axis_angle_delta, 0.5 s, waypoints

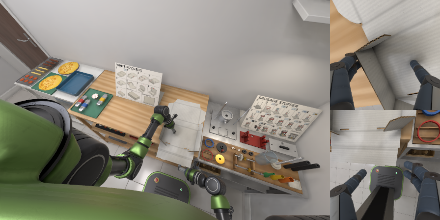R 253 -76 902, 37 19 -91, 18 -98 -13, 83, tips 0 -51 145, 12 49 147, -12 49 147. L 500 128 870, 24 8 -97, -47 -87 -19, 105, tips 0 66 145, 12 -56 147, -12 -56 147. Base. Camera 99 22 1736, 52 17 -84, 32 -95 0

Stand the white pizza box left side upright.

right position: 0.4 0.3 -8.6; rotation: 0.82 -0.55 0.18 8.2; gripper: 9.8; thumb: 0.0 -0.8 0.0; index: 0.0 0.9 0.0; middle: 0.0 0.9 0.0
left position: -0.1 0.0 0.1; rotation: 0.79 -0.61 -0.05 1.0; gripper: 8.1; thumb: 0.0 -1.1 0.1; index: 0.0 0.1 -0.1; middle: 0.0 0.2 0.0
base: 0.0 0.0 0.0
